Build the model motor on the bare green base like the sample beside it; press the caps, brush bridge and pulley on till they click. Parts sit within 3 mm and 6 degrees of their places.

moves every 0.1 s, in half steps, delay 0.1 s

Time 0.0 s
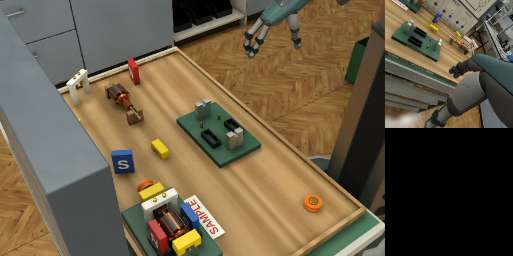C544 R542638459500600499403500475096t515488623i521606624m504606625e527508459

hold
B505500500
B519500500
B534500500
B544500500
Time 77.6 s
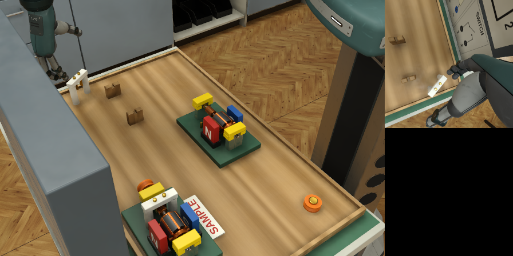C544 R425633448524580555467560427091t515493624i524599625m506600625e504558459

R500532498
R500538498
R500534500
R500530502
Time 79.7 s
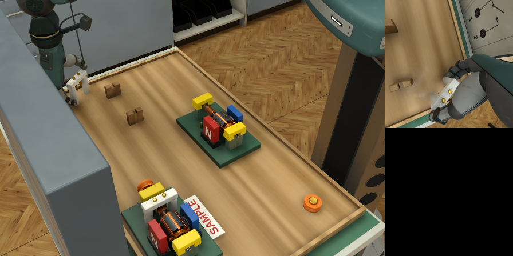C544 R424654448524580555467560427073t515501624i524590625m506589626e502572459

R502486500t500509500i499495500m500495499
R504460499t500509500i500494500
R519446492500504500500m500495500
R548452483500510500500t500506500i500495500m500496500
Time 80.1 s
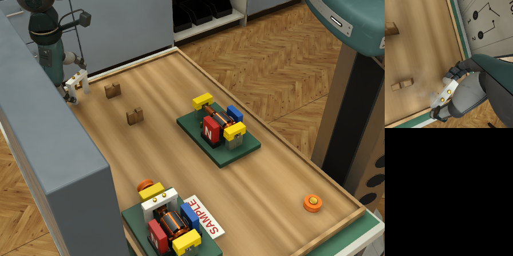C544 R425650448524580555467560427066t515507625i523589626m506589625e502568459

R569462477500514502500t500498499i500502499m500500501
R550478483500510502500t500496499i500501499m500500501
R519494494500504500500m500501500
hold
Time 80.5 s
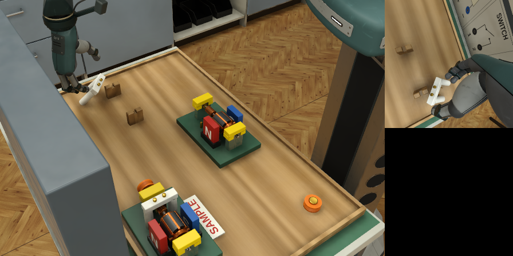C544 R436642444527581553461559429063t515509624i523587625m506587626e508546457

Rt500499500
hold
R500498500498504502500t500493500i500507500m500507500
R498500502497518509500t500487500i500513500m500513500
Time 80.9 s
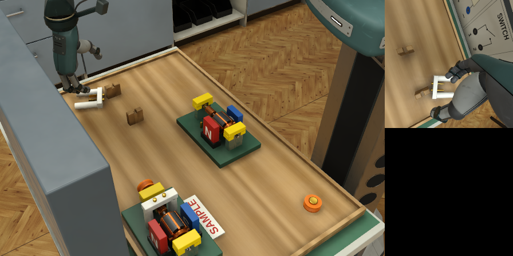C544 R436642444528580553461559430066t515506624i523587625m506587625e508546457

R499500504493534518500
R499498506490548524500
R499498506487554527500t500498500
R499498506483556528500
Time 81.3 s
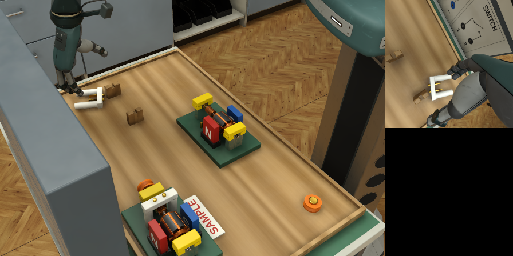C544 R435643445529586542439551439091t515494624i524600625m506600625e510539459

R501498508481556528500
R501498508476556527500
R501500508474554527500
R501502508472552525500
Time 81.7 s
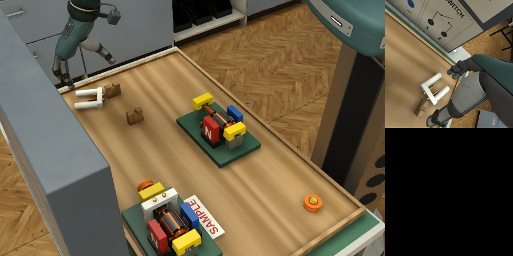C544 R435643445525595521413531462091t515494624i524600625m506600625e515529462

R504500509470552526500
R504500509466550526500
R506502509464548527500
R504504509462546525500
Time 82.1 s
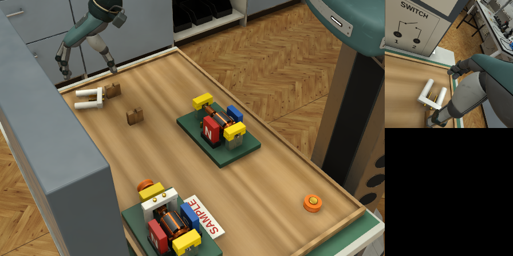C544 R435643446505599489400505500091t515494624i524600625m506600625e519523465

R504506509460544524500
R505506507456542524500
R505508507454540525500
R505508507452538525500
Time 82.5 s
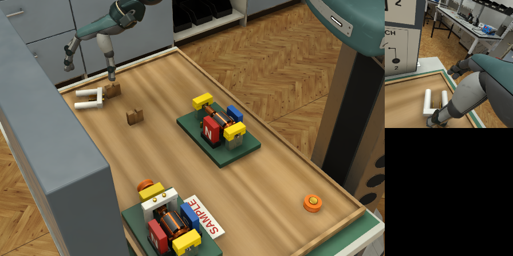C544 R435643447479590462406492533091t515494624i524600625m506600625e518524466

R503510508450534525500
R503510506448532526500
R505510505447528524500
R503510504453522521500
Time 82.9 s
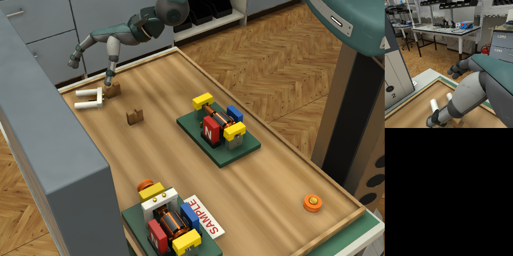C544 R435644447452565442420494559091t515494624i524600625m506600625e513531466

R503508504464514515500
R500504502481508508500
R500500500494502503500
R500500500
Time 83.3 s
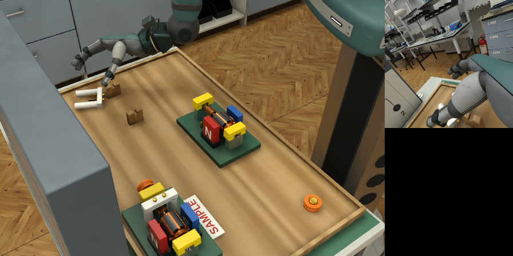C544 R435645448438543434428502569091t515494624i524600625m506600625e509539466

hold
hold
Rt500499500i498501500m500491500
Rt500497500i496503500m499467491
Rt500495499i493504499m499449469
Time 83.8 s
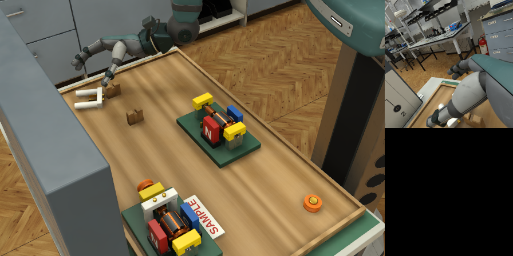C544 R435645448438543434428502569090t515493624i523601625m506596625e509539466

Rt500495499i493504499m500454453
Rm501475459
Ri498502499
Rm500499492
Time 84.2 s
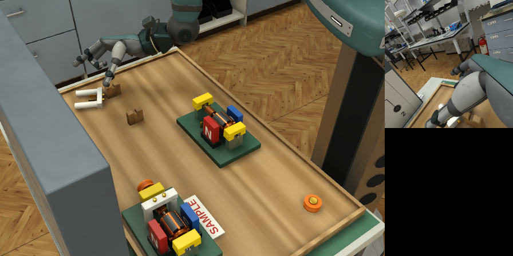C544 R435645448438543434428502569071t515488623i515605624m506544579e509539466

hold
R500500498506498499500t500508502i500490502m500500499
R497500494521492494500t500512502
R494500491536484487500t500508501i500491501
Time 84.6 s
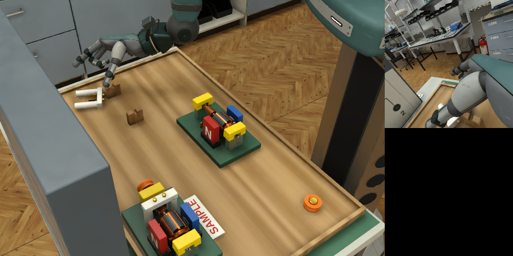C544 R435645447440546435426500568066t515491624i515600625m506544575e509539466

R492498487550476483500t500504500
R491500485555470480500t500499500i500499500
R489500484557466479500t500512501i500488501m500500498
R489500484555462480500t500501500i500498500m500500499
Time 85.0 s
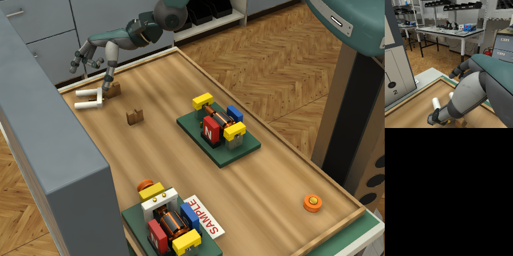C544 R434646445456571445416489554057t515497625i515595625m506544575e513532465

R491502481553460480500t500511501i500489501m500500498
R491504481551456480500t500496499i500506499m500500501
R489506482549454479500
R491508481545454480500i500508499
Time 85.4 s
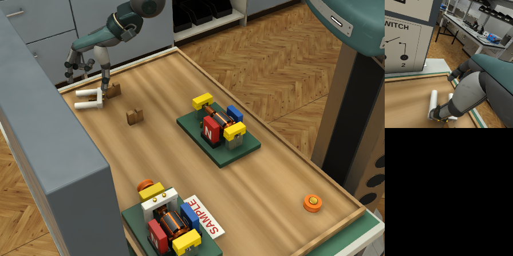C544 R433648442484595472402488516047t515503625i515588626m506544573e516528464

R493510483538458483500
R496508487528468487500
R497504494513482494500
hold
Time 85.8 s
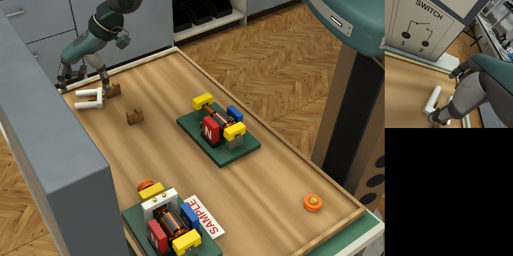C544 R432650440500600495401500487054t515500624i515594625m506544574e515530461

R500500500500500500500
hold
R500506500
R500522502500500500500
R500536502502498500500
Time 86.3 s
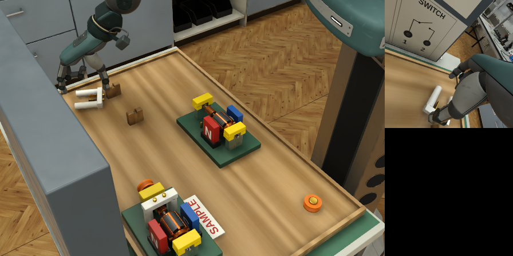C544 R432651440500600495401500487054t515499624i515594625m506544574e515530461

R498538500
R500534500
R500530500
R500524500
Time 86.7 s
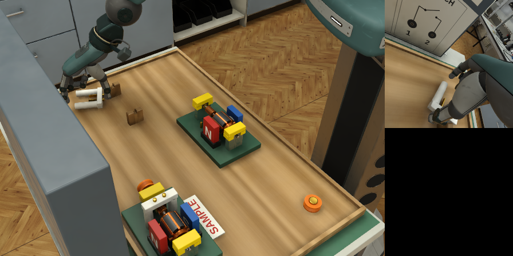C544 R432657440501600496401500486054t515499624i515594625m506544574e512536461

hold
hold
hold
hold
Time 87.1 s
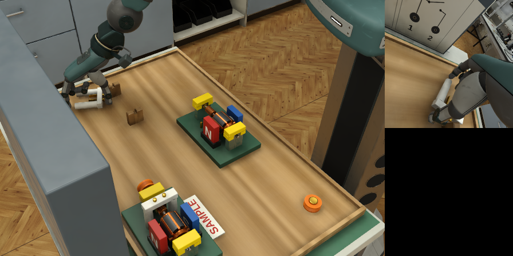C544 R432661440501600496401500486054t515499624i515594625m506544574e511538460

Rt500505500i500495500
hold
Ri500495500
Rt500505500i500495500
Ri500495500
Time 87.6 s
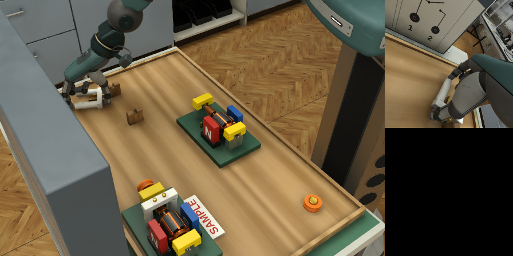C544 R432661440501600496401500486047t515504624i515589625m506544574e511538460

Rt500504500i500495500
Rt500504500i500495500
Rt500504500i500495500
Rt500501500i500498500
Rt500505500i500495500m500500498
R499500496t501506500i501494500m500500497
R498500480498500500500t501507500i501493500
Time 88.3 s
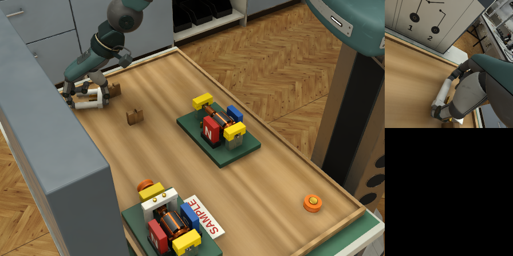C544 R432661440501600496401500486041t515508624i515584625m506544574e511538460

R499500470494504499500t501507500m500500497
R499502474487514498500i500493500m500500497
R499502484482522499500m500500497
R500500490480526500500m500500497
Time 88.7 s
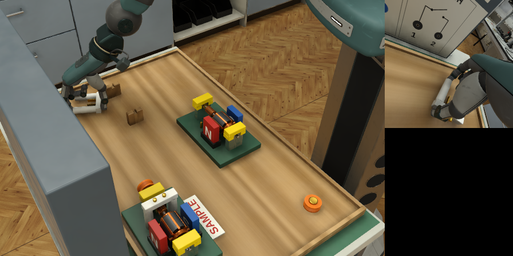C544 R431661435501600491401500490040t515508624i516583625m506544570e511539458

R500502490478526500500
R500502490476528502500t501507500m500500497
R502502489474528503500
R502502489474526505500
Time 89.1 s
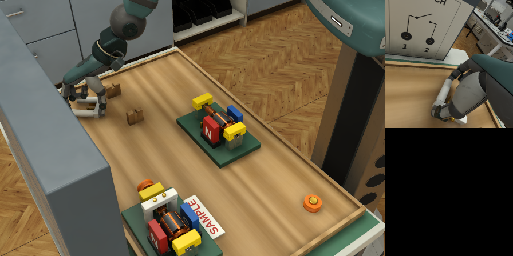C544 R431661432497597475400500510040t515508624i515583626m506544567e510539458

R501504492474524505500
R501504496475524507500
R504502497473524509500
R504502499473524509500
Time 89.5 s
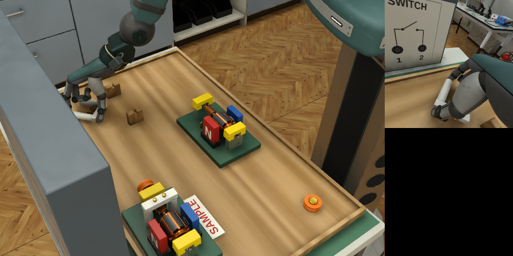C544 R431662430487590458404500529040t515508624i515582626m506544565e510540457

R502504502474522511500
R503504504474520513500
R505504505476518513500
R503504504481512509500
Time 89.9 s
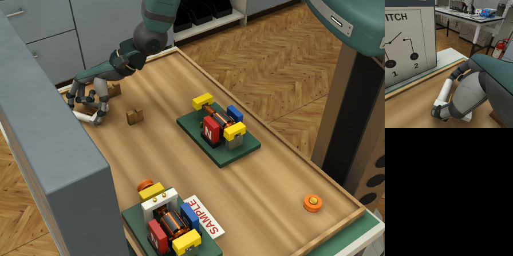C544 R431662429473578444410500544040t515508624i515583626m506544565e509543457

R502504502487508506500
R500502502492504503500
R500500500
hold
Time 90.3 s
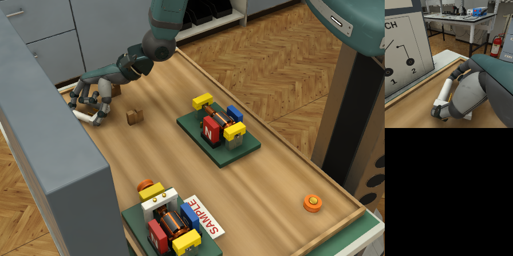C544 R432662430465571439413500550039t515508624i515583626m506544565e508545457

hold
Rt500505500i500496500
Rt500501500i500499500
Rt500498500i500502500
Rt500496500i500504500
Rt500493500i500508500m500500501
Rt500492500i500510500m500500505
Rt500495500i500507500m500500506
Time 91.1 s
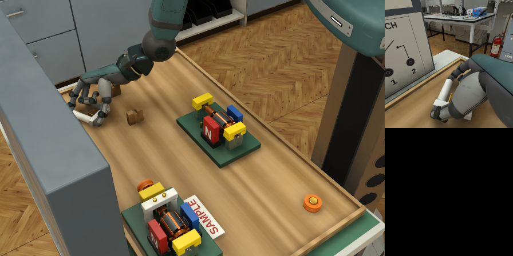C544 R432662430465571439413500550045t515505624i515587626m506544565e508545457

Rm500500506
Rm500500504
Rm500500503
hold
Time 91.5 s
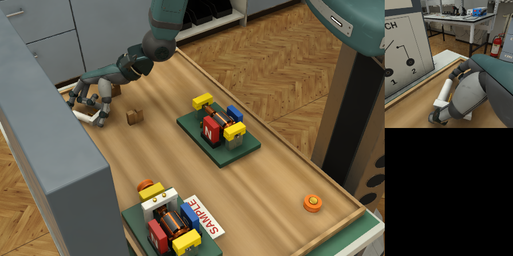C544 R432662430465571439413500550054t515500624i515594626m506544573e508545457

hold
R500492500
R500468500502500502500
R500452500509494503500
R504458499523484504500
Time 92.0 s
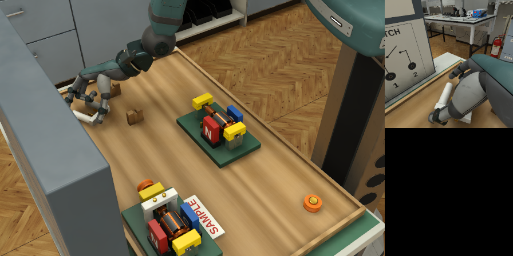C544 R431658430465571439413499549054t515500624i515594626m506544574e509543457

R506472497538474507500
R506480497545468510500
R507482495545466510500
R509488494544466508500
